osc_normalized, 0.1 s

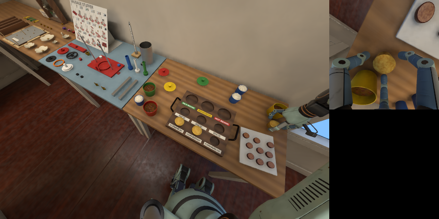R 533 -186 34, -1 0 -100, -9 100 0, 73, tips 0 -45 147, 38 22 146, -39 22 146. Base. Camera 33 242 613, 42 24 -88, 50 -87 0

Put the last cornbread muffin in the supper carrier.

[0.000, 0.000, 0.000, 0.000, 0.000, 0.000, 0.27, 0.000, 0.038, 0.000, -0.032, -0.019, 0.000, 0.032, -0.019, 0.000, 0.000, 0.000, 0.000]
